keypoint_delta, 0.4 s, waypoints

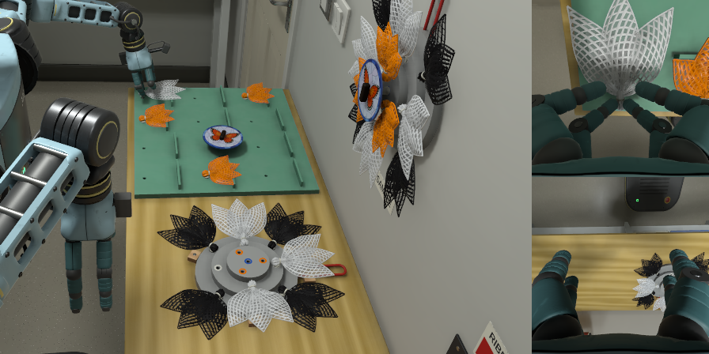R -167 624 562, 0 100 0, -16 0 99, 112, tips 19 -66 131, 19 66 131, -19 66 131, -19 -66 131. L -238 893 1482, 24 97 5, 18 0 -98, 28, tips 19 22 109, 19 -22 109, -19 -10 130, -19 11 130. Base. Camera 926, 7 62 78, 99 -11 0

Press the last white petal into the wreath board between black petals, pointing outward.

R500500499499500501499500501 L534430431506500528478500508t500500500i500501500m500513494r500488495 B500500500
